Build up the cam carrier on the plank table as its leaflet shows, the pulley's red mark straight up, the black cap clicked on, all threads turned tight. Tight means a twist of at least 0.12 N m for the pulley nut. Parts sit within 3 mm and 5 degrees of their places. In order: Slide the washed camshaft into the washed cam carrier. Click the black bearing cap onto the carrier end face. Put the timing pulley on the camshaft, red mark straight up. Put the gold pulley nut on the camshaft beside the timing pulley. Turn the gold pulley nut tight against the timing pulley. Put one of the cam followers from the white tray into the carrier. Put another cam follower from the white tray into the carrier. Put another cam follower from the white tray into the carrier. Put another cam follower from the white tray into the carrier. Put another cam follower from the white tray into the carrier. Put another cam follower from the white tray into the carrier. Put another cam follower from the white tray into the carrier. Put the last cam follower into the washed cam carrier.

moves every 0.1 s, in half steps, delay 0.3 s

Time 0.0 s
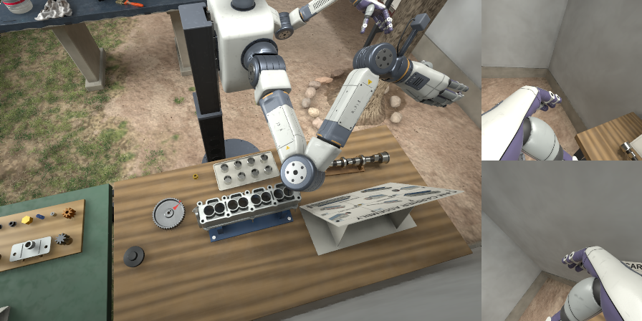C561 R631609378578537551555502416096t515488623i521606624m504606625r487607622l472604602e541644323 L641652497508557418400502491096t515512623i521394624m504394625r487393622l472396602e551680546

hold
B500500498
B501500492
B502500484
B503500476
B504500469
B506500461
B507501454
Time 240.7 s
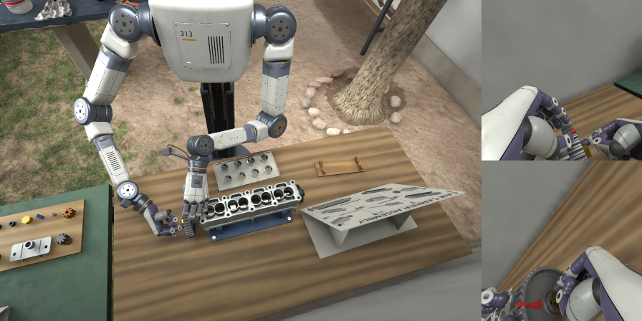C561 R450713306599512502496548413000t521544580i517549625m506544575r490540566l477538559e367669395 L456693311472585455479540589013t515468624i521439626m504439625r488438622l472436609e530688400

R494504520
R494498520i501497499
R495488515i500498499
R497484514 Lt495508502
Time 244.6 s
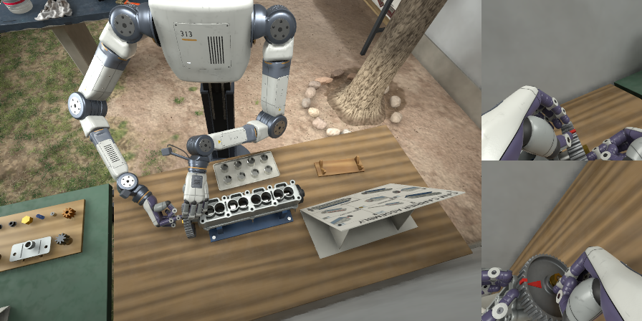C561 R448712313599513502496548413000t521544580i518546624m506544575r490540566l477538559e361668400 L456693311472585455479540589013t515467624i521439626m504439625r488438622l472436609e530688400

R500498493i499504501
R503492489
R503486482i499505501 Lt496509501
R505490478
R505496474
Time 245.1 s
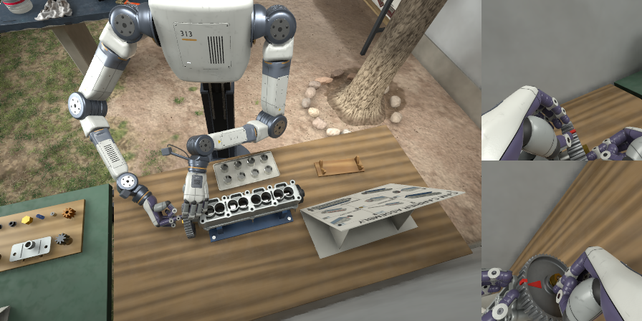C561 R448711313599512502496548413000t521544580i518546624m506544575r490540566l477538559e361668400 L456693311472585455479540589013t515467624i521439626m504439625r488438622l472436609e530688400

R508502471
R507512472i498508503
R507520477i498509503 Lt496508502
R504528483i499507502
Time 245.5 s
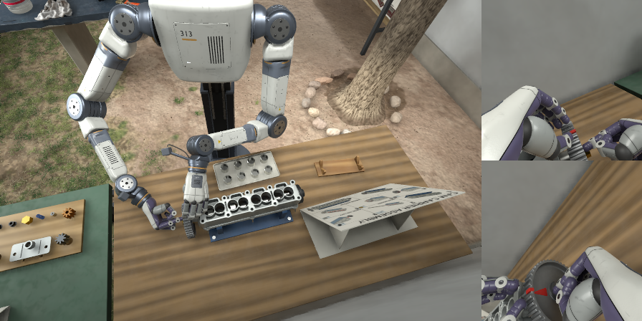C561 R449709309599512502496548413000t521544580i518544623m506544575r490540566l477538559e362666397 L456693312472585455479540589013t515468624i521439626m504439625r488438622l472436609e530688400

R502530492i499507502 Lt495508502
R499528498i499504501
R497524507i500498499
R496520512i501496499
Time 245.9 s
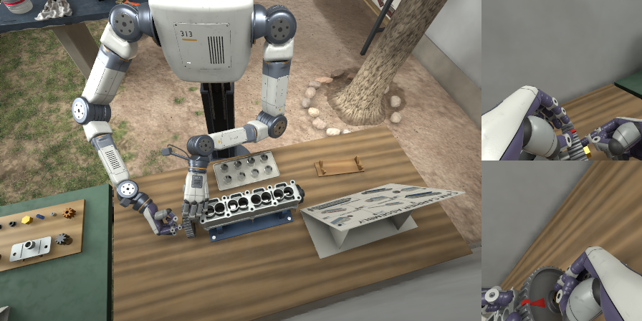C561 R450712306599513502496549413000t521544580i517551625m506544575r490540566l477538559e366668395 L456693311472585455479540589012t516467624i521439626m504439625r488438622l472436609e530688400

R495516515i501496499
R494506518i501496499
R494502520i500498499e482492513
R495494519
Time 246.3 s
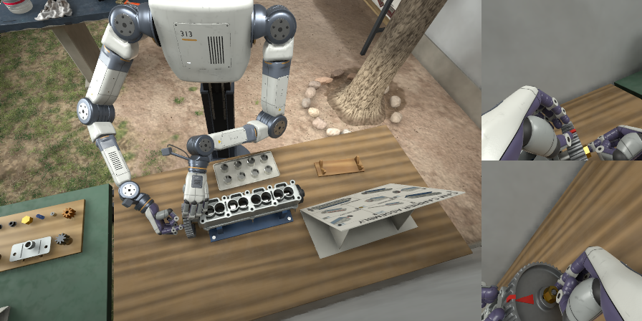C561 R450716308599513502496548413000t521544580i517550625m506544575r490540566l477538559e368671397 L456693311472585455479540589012t515466624i521439626m504439625r488438622l472436609e530688400

R496486517
R497482511i500498500
R498478504
R500476493i501496499
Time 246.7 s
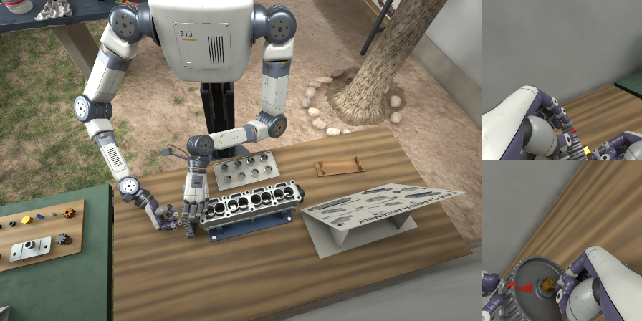C561 R449716312599513502495549413000t521544580i517549624m506544575r490540566l477538559e365670399 L456693311472585455479540589012t515466624i521439626m504439625r488438622l472436609e530688400

R502476485
R505480478i499500500 Lt496510501
R505490478i499502501
R506496475
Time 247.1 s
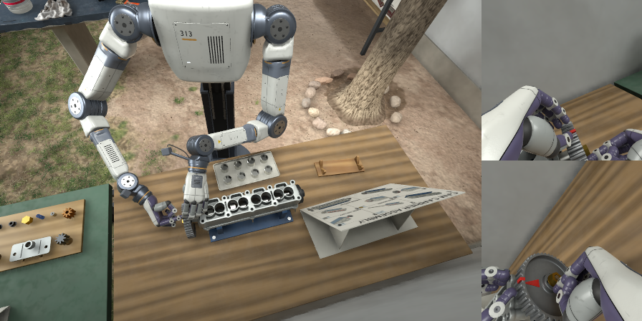C561 R448712313599513502496549413000t521544580i518545624m506544575r490540566l477538559e361667400 L456693311472585455479540589012t515466624i521439626m504439625r488438622l472436609e530688400

R505504474
R506512475
R504520476
R504526483 Lt495508502
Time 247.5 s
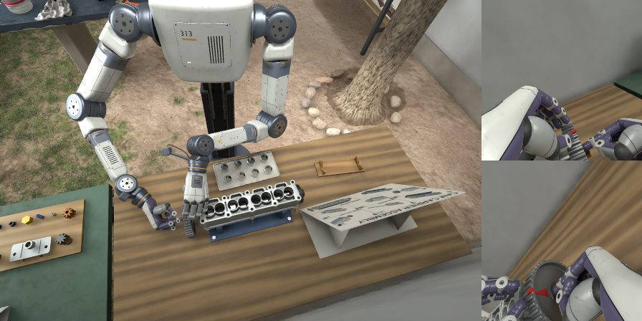C561 R449709309599512502496548413000t521544580i518544623m506544575r490540566l477538559e362666397 L456693311472585455479540589013t515468624i521439626m504439625r488438622l472436609e530688400

R502532492i499504502
R500530500i499505502
R497530507i499505502 Lt495508501
R494524513i500502501
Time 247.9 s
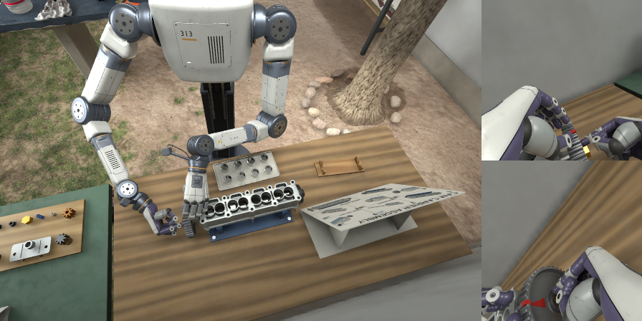C561 R450711306599512502496548413000t521544580i518545624m506544575r490540566l477538559e365668395 L456693311472585455479540589013t516467624i521439626m504439625r488438622l472436609e530688400

R494516518i500499500 Lt495509501
R495508519i500498499
R494500520
R494492518
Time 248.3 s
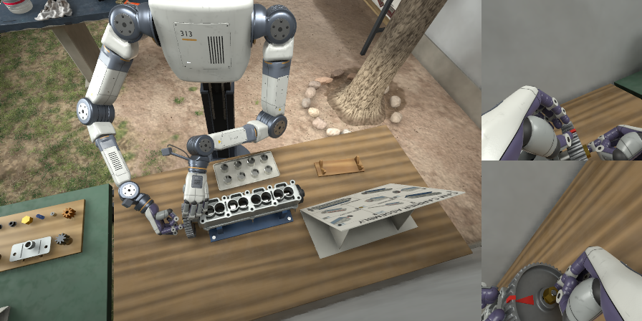C561 R450716308599513502496549413000t521544580i517550625m506544575r490540566l477538559e368671396 L456693311472585455479540589012t515466624i521439626m504439625r488438622l472436609e530688400

R495486515
R497482511i500501500
R499478503
R501478494
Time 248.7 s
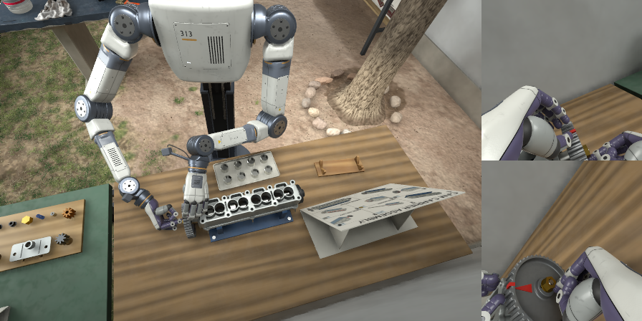C561 R448716312599513502495549413000t521544580i517547624m506544575r490540566l477538559e365671400 L456693311472585455479540589012t515467624i521439626m504439625r488438622l472436609e530688400

R503476486e488482484
R504480479
R504488476 Lt495509502
R505498474i500502501
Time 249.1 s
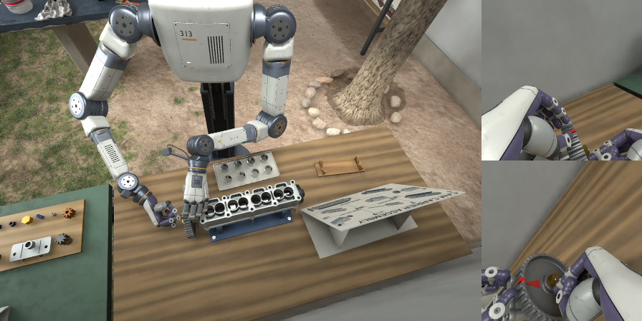C561 R448712313599513502496549413000t521544580i518545623m506544575r490540566l477538559e362668400 L456693311472585455479540589013t515467624i521439626m504439625r488438622l472436609e530688400

R506504475
R506512475i499505502
R505520478i499504502
R504522483i499505502
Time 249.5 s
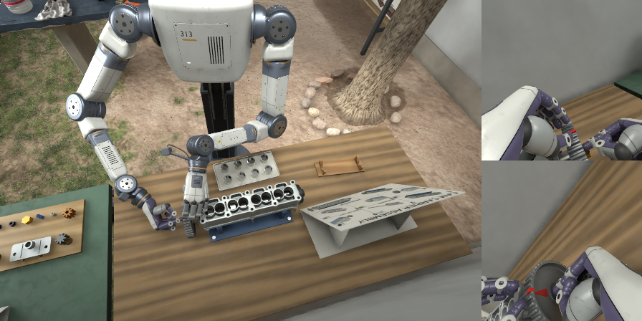C561 R449709309599512502496548413000t521544580i518543623m506544575r490540566l477538559e361666397 L456693311472585455479540589013t515467624i521439626m504439625r488438622l472436609e530688400

Ri499504501
Ri499503501
hold
Ri499501500
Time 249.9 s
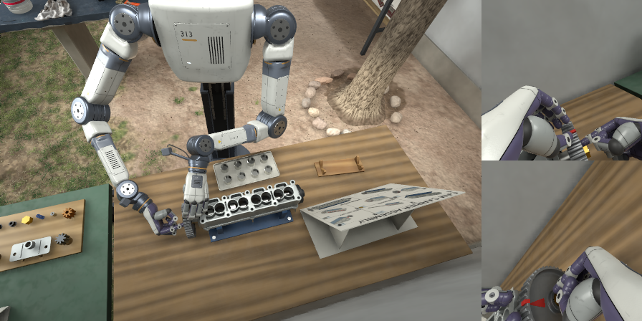C561 R450711306599512502496548413000t521544580i518547624m506544575r490540566l477538559e365668395 L456692311472585455479540589012t515467624i521439626m504439625r488438622l472436609e530688400

R501506497
R499514498i499503501
R499522498i499505502
R498524504
R497520507i501496499
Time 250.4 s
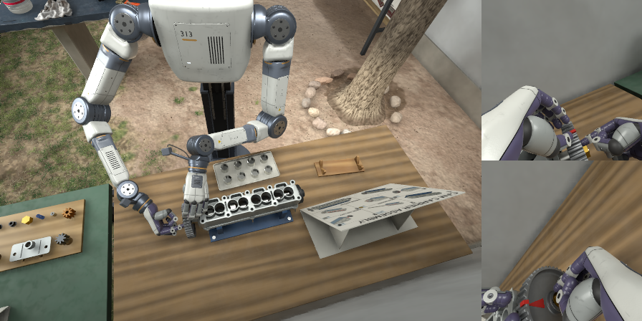C561 R450711306599512502496548413000t521544580i517549624m506544575r490540566l477538559e366668394 L456693311472585455479540589012t515467624i521439626m504439625r488438622l472436609e530688400

R497518514 Lt496510501
R496512517
R494504520i500498499
R493496519
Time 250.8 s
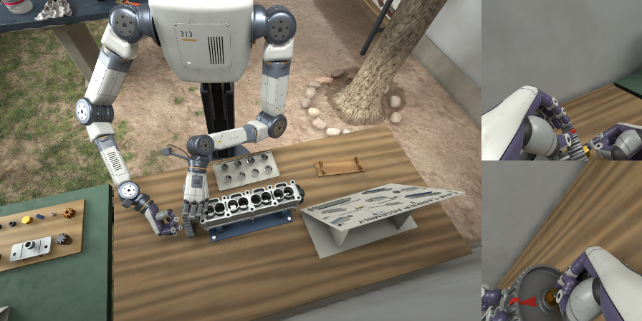C561 R450715307599513502496549413000t521544580i517551626m506544575r490540566l477538559e367671396 L456693311472585455479540589012t515467624i521439626m504439625r488438622l472436609e530688400

R493490516
R497484514i501496499
R497478507i500497499
R500478500
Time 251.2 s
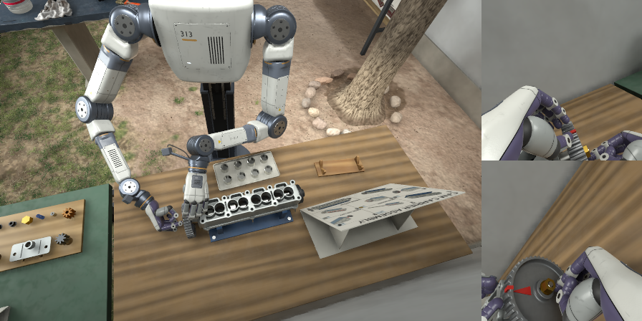C561 R449716311599513502495548413000t521544580i517549625m506544575r490540566l477538559e365671399 L456693311472585455479540589013t516467624i521439626m504439625r488438622l472436609e530688400

R501476490 Lt495508502
R504480483
R505486478
R504494476
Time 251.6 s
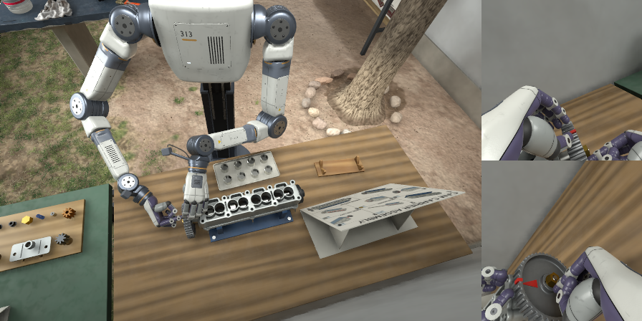C561 R448713313599513502495549413000t521544580i518545624m506544575r490540566l477538559e361668400 L456693311472585455479540589013t515468624i521439626m504439625r488438622l472436609e530688400

R505500474 Lt495509501
R505508474i499505502e516502481
R506516475t500501500i499506502
R504522479i499507502
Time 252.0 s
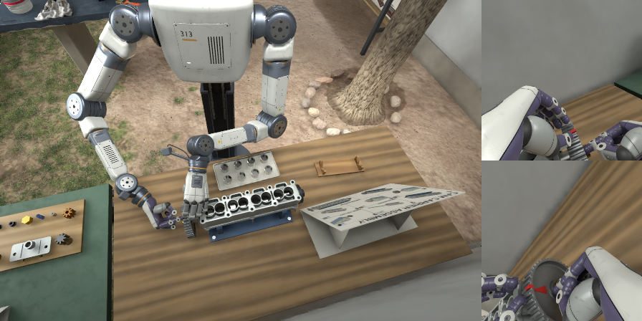C561 R449709310599513502496548413000t521544580i518544623m506544575r490540566l477538559e361667397 L456693311472585455479540589012t516466624i521439626m504439625r488438622l472436609e530688400

R502528487i499504502
R500530496
R499532506i499505502
R497528511i499504501
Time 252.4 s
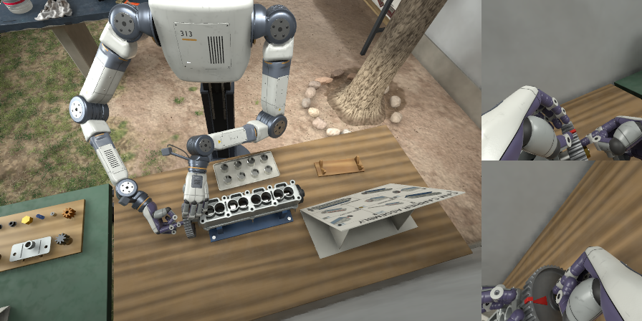C561 R450710306599512502496548413000t521544580i518545623m506544575r490540566l477538559e365667395 L456693311472585455479540589013t515467624i521439626m504439625r488438622l472436609e530688400

R496520517i500503501
R494512518i500499500
R494506520
R494498520i500497499
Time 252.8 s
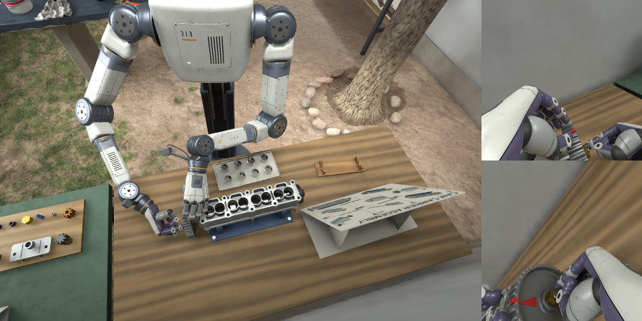C561 R450715307599512502496549413000t521544580i517550625m506544575r490540566l477538559e367670396 L456693311472585455479540589012t515467624i521439626m504439625r488438622l472436609e530688400

R494490518
R497484514
R499480506
R499476498
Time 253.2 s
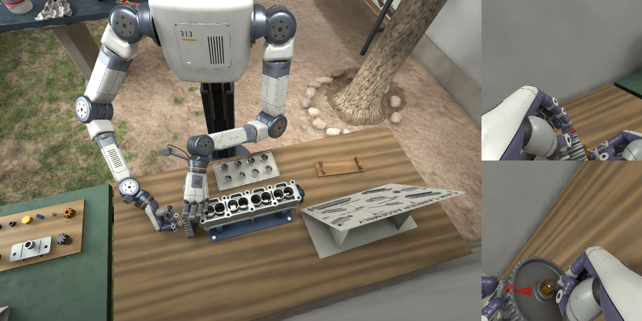C561 R449716311599513502496548413000t521544580i517549625m506544575r490540566l477538559e365671399 L456693311472585455479540589012t515467624i521439626m504439625r488438622l472436609e530688400

R501476490i500498499
R504474479
R505480474i500498499
R506494475i500501501
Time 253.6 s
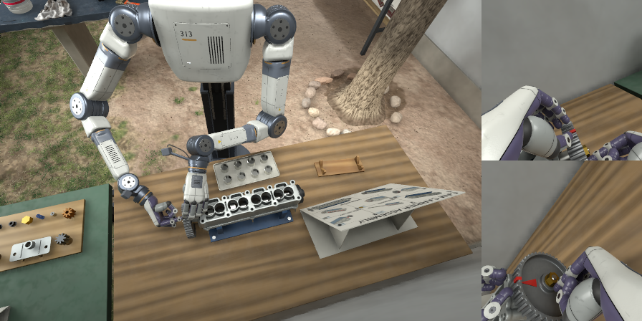C561 R448713314599513502496549413000t521544580i517549625m506544575r490540566l477538559e362668400 L456693311472585455479540589012t515467624i521439626m504439625r488438622l472436609e530688400

R506500475 Lt495509502
R506508475
R506514475i499505502
R505522478i499507502
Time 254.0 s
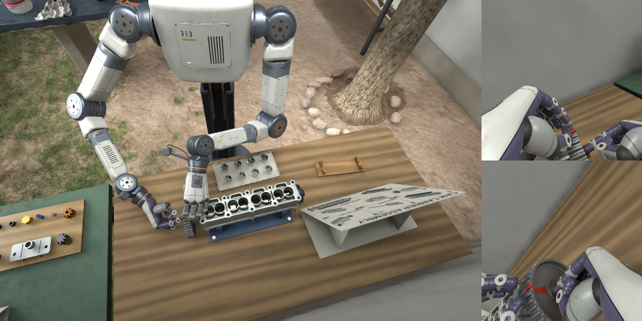C561 R449709310599513502496548413000t521544580i518544623m506544575r490540566l477538559e361666397 L456693311472585455479540589013t515467624i521439626m504439625r488438622l472436609e530688400

R503528486i499507502
R500532496
R498530504
R496530512i499505501e504508510
